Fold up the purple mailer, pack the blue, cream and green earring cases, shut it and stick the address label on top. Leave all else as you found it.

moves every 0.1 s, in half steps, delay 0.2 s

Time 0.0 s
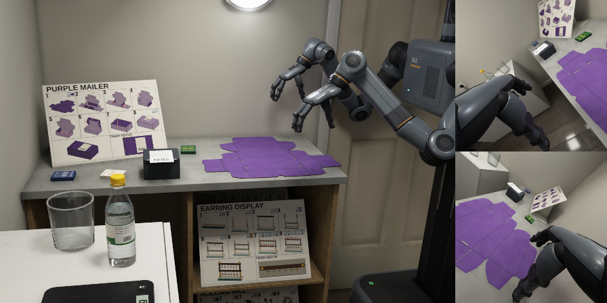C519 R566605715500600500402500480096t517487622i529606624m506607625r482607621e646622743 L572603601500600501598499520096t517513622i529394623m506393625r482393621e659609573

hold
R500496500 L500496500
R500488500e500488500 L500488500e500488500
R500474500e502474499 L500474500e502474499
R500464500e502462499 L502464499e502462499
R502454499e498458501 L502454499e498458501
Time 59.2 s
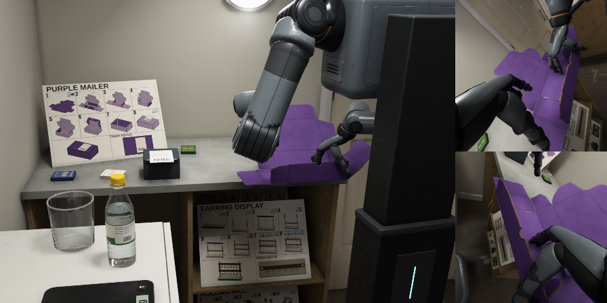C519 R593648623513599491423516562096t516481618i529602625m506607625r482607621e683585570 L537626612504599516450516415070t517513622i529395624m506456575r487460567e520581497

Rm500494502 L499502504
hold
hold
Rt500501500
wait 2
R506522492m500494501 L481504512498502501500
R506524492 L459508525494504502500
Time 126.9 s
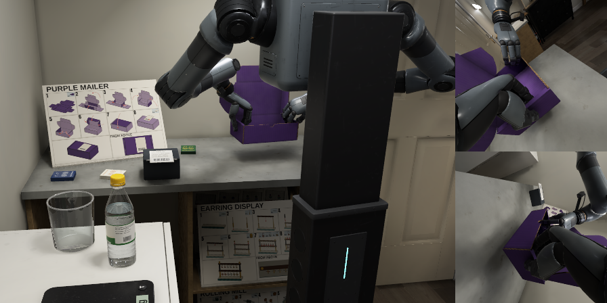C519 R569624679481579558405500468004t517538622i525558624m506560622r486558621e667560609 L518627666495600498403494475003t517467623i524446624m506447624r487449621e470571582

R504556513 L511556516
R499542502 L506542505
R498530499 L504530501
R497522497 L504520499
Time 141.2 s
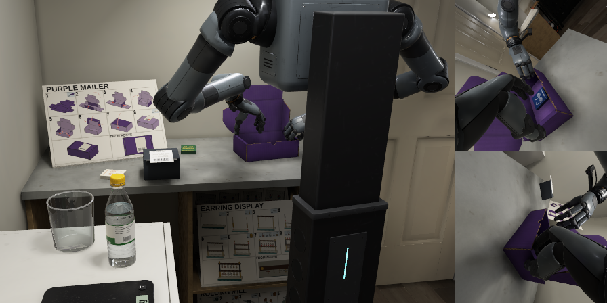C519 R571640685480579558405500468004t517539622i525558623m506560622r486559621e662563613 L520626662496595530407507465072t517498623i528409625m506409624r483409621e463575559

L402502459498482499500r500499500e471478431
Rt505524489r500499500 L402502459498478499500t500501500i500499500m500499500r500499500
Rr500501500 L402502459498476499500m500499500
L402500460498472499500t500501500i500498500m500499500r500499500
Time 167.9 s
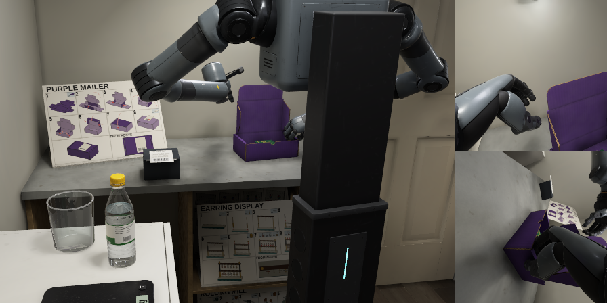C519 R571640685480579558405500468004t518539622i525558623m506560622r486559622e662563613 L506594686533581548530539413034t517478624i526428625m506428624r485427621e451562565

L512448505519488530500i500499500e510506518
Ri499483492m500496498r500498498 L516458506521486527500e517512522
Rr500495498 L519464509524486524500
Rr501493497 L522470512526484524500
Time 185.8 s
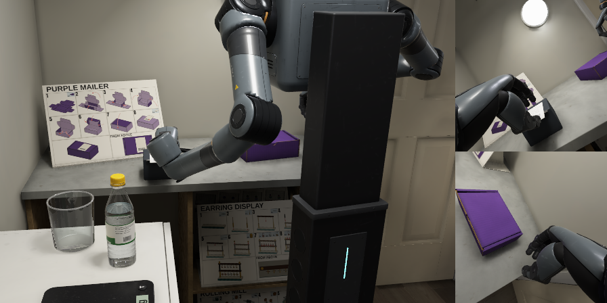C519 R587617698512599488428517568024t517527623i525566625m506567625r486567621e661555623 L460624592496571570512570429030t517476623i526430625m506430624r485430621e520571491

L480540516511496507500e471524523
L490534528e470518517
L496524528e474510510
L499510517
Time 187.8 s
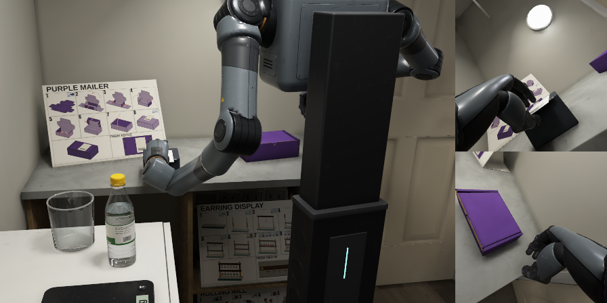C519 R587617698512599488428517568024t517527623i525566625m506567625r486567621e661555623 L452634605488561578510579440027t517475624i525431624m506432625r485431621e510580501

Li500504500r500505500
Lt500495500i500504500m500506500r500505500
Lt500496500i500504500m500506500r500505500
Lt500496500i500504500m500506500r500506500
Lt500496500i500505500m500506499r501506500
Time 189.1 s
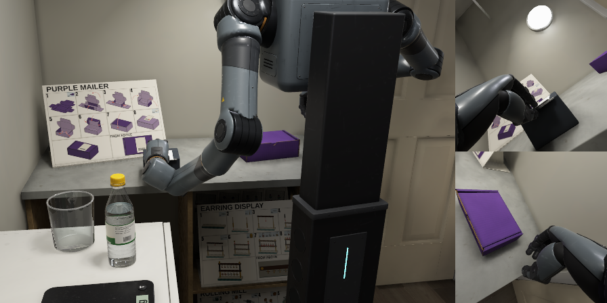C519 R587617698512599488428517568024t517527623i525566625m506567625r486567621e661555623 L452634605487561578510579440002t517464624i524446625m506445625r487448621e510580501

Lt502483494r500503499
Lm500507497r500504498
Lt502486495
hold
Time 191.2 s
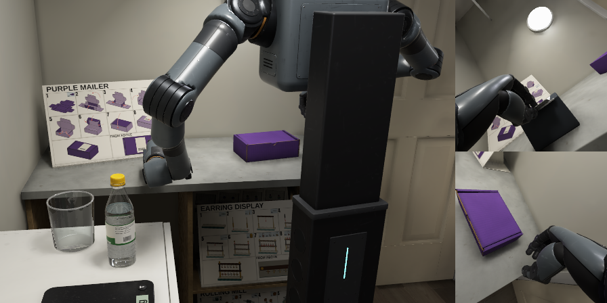C519 R587617698512599488428517568024t517527623i525566625m506567625r486567621e661555623 L452633605487560579509580441000t516461623i524447624m506447625r487449621e469558495

Le435464540
Le441466547
Le447470552
Le453474552
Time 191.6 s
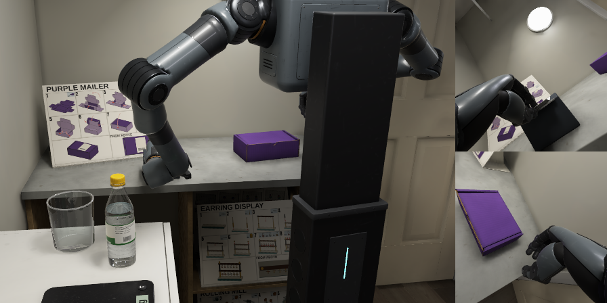C519 R587617698512599489428517568024t517527623i525566625m506567625r486567621e661555623 L452633605487560579509580440000t516461623i524447624m506447625r487449621e456551503

L502498501
L504492499
L505478494
L505464488
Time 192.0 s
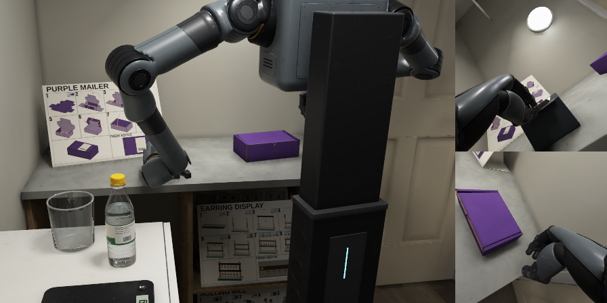C519 R587617698512599488428517568024t517527623i525566625m506567625r486567621e661555623 L452633605487561578509579440000t516460623i524447623m506448625r487449621e449546510

L505450482
L504440480t502489496i499507498r500499500
L503432476
L510432478
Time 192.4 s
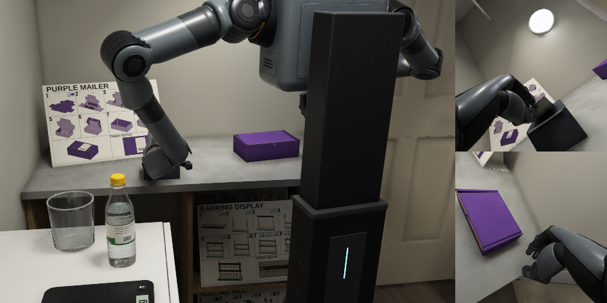C519 R587617698512599488428517568024t517527623i525566625m506567625r486567621e661555623 L453622601488561578510579440000t517459623i524446624m506448624r487452620e447535508

L530450503502498501500
L550474535502494501500
L567486555502492501500
L576490565501492504500
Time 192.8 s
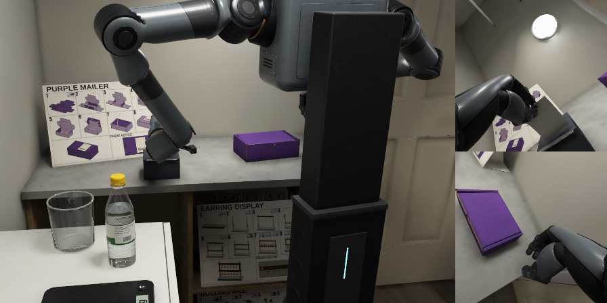C519 R587617698512599488428517568024t517527623i525566625m506567625r486567621e661555623 L459612602486561578511579440000t517460623i524447624m506448624r487451620e445527508

L580492566501490504500e520580498
L580494566503492503500e525588505
L580496566503492503500e533594511
L578496566501492504500
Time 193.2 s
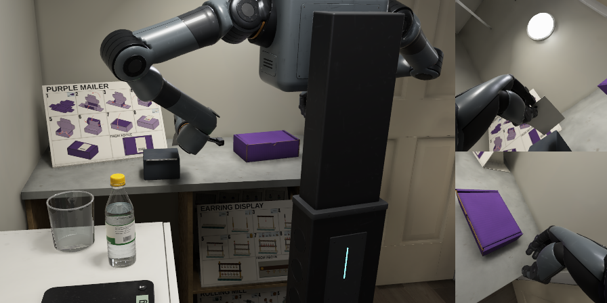C519 R587617698512599488428517568024t517527623i525566625m506567625r486567621e661555623 L476610616478559578513581442000t517460623i524447624m506448624r487451620e449544508

L578496566501494502500
L578498566501494502500
L578498564501494502500
L578498564502494501500
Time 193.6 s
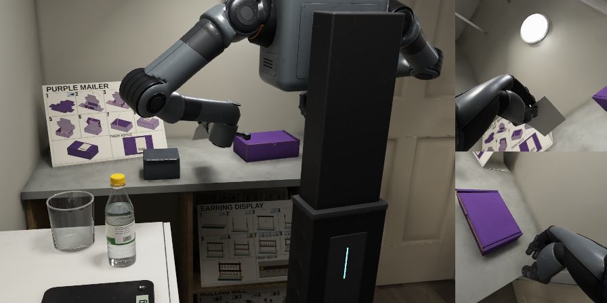C519 R587617698512599488428517568024t517527623i525566625m506567625r486567621e661555623 L493609631472558577515581444000t517460623i524447624m506448624r487451620e460565513

L578500564502494501500
L580500566501494502500e562566567
L578500566501496502500e561556571
L578500566502496501500e563546571
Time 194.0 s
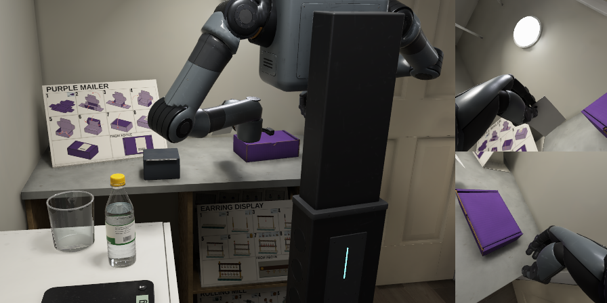C519 R587617698512599488428517568024t517527623i525566625m506567625r486567621e661555623 L511609645467556576516582446000t517460623i524447624m506448624r487451620e474582526

L575502563
L575504561502500499500
L572506560504502499500
L570510560503504497500e552510570
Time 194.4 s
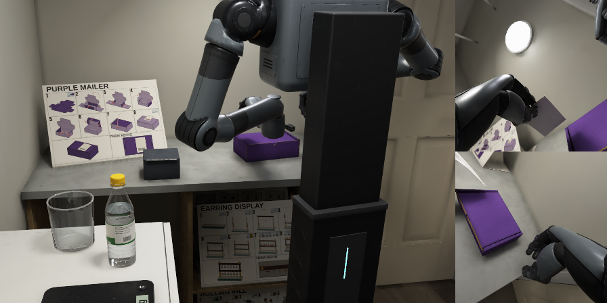C519 R587617698512599488428517568024t517527623i525566625m506567625r486567621e661555623 L528610659465555576517583447000t517459623i524447624m506448624r487451620e488590541

L567514557503504495500e541502575
L562516554505504494500e542498569
L548514542503504495500e538498549
L536510529501504498500e529496533
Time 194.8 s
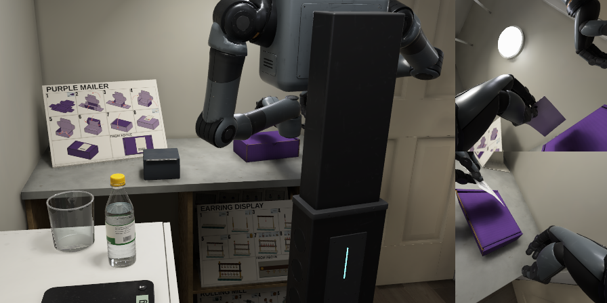C519 R587617698512599488428517568024t517527623i525566625m506567625r486567621e661555623 L543612672468553579518585450000t517459623i524447624m506448624r487451620e499591557

L519504513501502498500
L505500503
hold
hold
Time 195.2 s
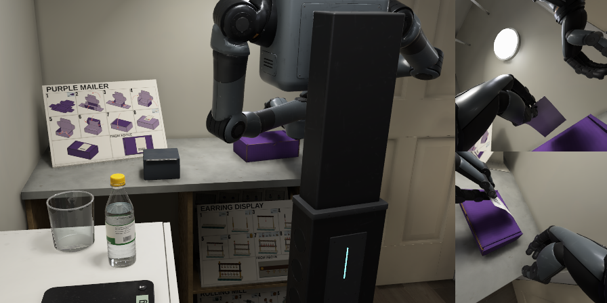C519 R587617698512599488428517568024t517527623i525566625m506567625r486567621e661555623 L548614676470553580519585451000t517459623i524447624m506448624r487451620e504591561

hold
hold
R485500498498502501500 L501502502499504504500
R463500496498504501500 L499504504496510507500
R440502495499506502500 L498510507495516510500
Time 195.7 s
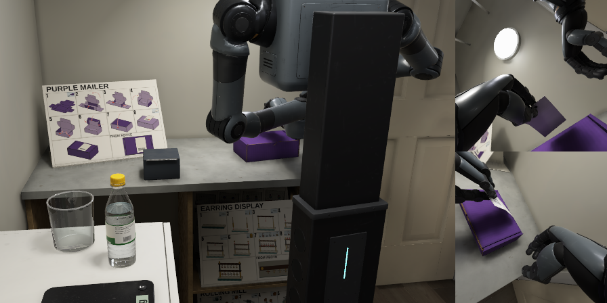C519 R587617698512599488429517568024t517527623i525566625m506567625r486567621e660556624 L548614676470553580518585450000t517459623i524447624m506448624r487451620e503591561

R423502494497508503500 L498520509493518512500t502490497i499507497
R414506491497508503500 L501532502497512509500
R410510485497508503500 L504542493
R416514479 L507546483
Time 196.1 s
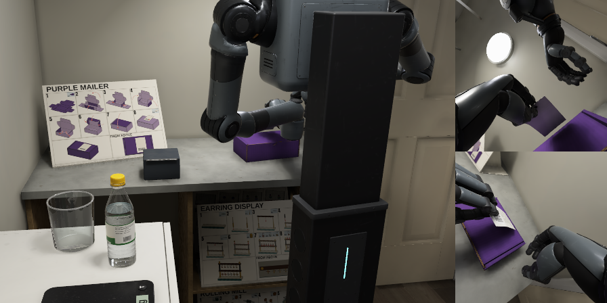C519 R573617697510598485432517571024t517527623i525566625m506567625r486567621e651561628 L548617678475554581505584446000t517460623i524447624m506448624r487451620e499590562

R423518473 L510544476
R429526471 L510538478
R436534473 L506530484
R451540481 L503524489
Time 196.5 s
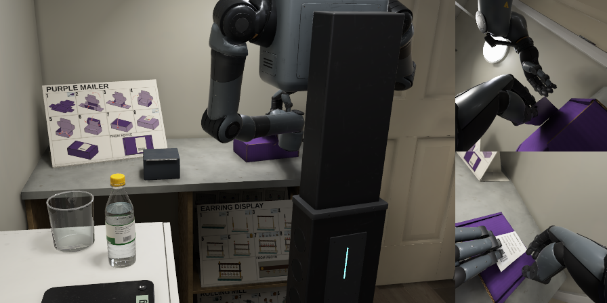C519 R554621692508598484433518573024t517527623i525566625m506567625r486567621e639567630 L550627674475553581504584446000t517460623i524447624m506448624r487451620e501591561

R467542487501500502500 L502518493
R481536493
R493530496
R499522498
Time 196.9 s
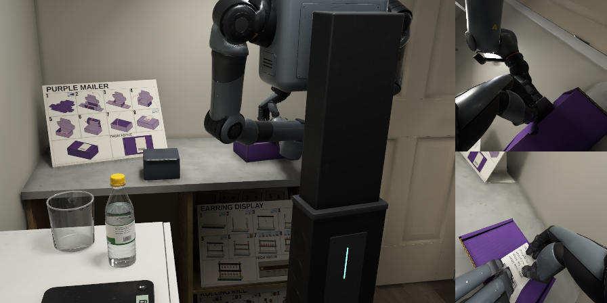C519 R545630688508598484433517573024t517527623i525566625m506567625r486567621e632571629 L550632672475553581505584446000t517460623i524447624m506448624r487451620e503591561

R500516500
Ri500502500
Lt501489496i499508497m500507496
R503512497i500504501m500503502
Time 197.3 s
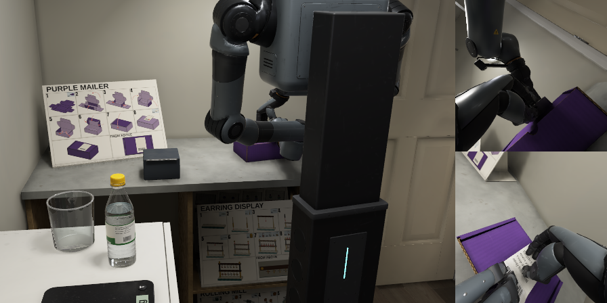C519 R544633689507599485433516573021t517527623i525564624m506565623r486567621e631572629 L550631672475553581504584446000t517460623i524447624m506449624r487451620e503591561

hold
Ri500505501m500504502
R503516497i500506501m500504502
R503522497i501506502m500504503 Lt501491497i500506497m500505497
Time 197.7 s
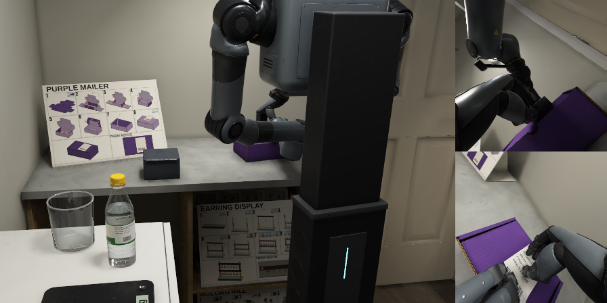C519 R544633689507599485433516573021t517527623i525564624m506565623r486567621e631572629 L550631672475553581505584446000t517460623i524447624m506449624r487451620e503591561

Rm500505503 Lt500497499i500502499m500502499
Ri501508502m500506503r500501500 L501498502t500501500i500499500m500499500
R505522496i501509502m500507503 L501496502i500499500m500499500r500498500e492500502
L500494500t500502500i500498500m500498500r500497500
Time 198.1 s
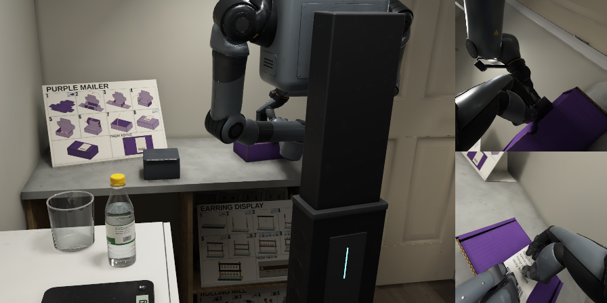C519 R543633689507599486433515573020t517527623i525563624m506564623r486567621e631572628 L550631672475553581504584446000t517461623i524446624m506449624r487451620e503591561

Ri501510503m500508504 L500494500t500502500i500497500m500497500r500496500
Rt500499501i501511503m500509504 L500494500t500505499i501494500m500492500r499492500
L500494500t500511499i501489500m500488500r499487501
Ri501512502m500510503 L500494500t500511499i501490501m500488501r499488501
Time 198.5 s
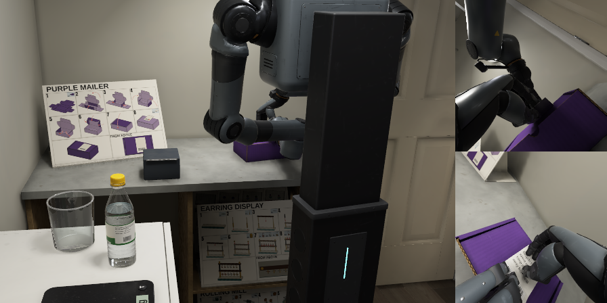C519 R543633689507599486433515573020t517527623i525564624m506564624r486567621e631572628 L550630672475553581504584446003t517465624i524444624m506446624r487448620e502591561

Ri501513502m500510504 L501494498t500510499r499491501
Rt500498500m500511504 L501494496t499506499
Ri501514502 L503496489m500499500
Ri501515502m500512504 L507496481i500499500m500499500r500498500
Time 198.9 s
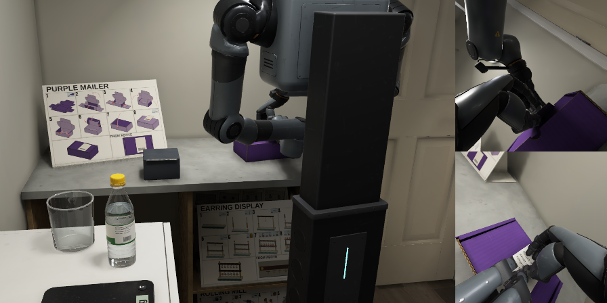C519 R544633689506599486433515573020t517527624i525564624m506564624r486567621e632572628 L550629672475553581504584446027t518477623i525434625m506434625r486434621e501591561

Rm500513504 L512496469
Ri501516502 L515498460t499502500i500497500m500497500r500497500
Rt500501500i502517503m500515505 L515498458t500501500
Rm500516505 L514498462
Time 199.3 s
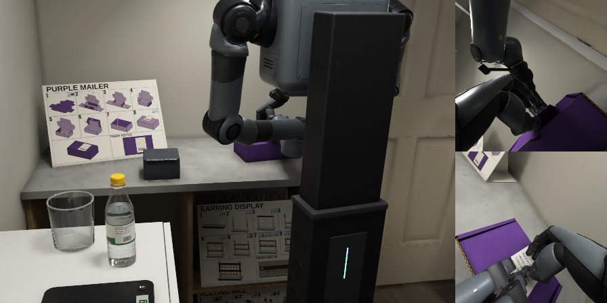C519 R543633688507599485433515573022t517525624i525564624m506563623r486567621e632572628 L551629668475553581504584447030t516479623i525433625m506433625r486432621e501591558

Ri502518503m500517505 L511498474t500499500
Lt500497500
hold
hold
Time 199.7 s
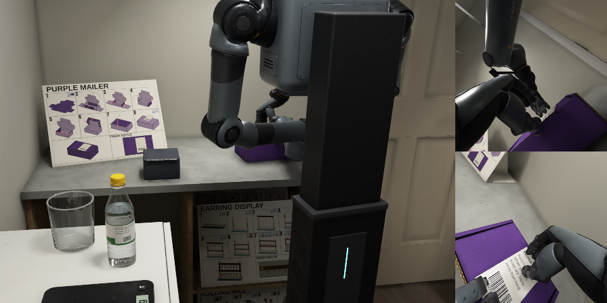C519 R544632688506599486433514573026t517526624i525569625m506569625r486567621e632572628 L553628661475553581504584446032t516479623i526430625m506430625r485430621e500592554

hold
Ri501512501m500510503
Ri501511501 L498502507
Rm500509503 L495504510
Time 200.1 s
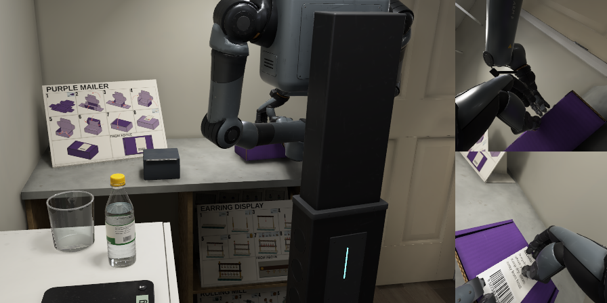C519 R544632689506599487433514573026t517526624i526569625m506569625r486567621e632572628 L553628661475553581504584446030t516477623i526430625m506430625r485430621e500592554

Ri501510501
Ri501509501m500508503
L498504507
Ri501509502m500508504
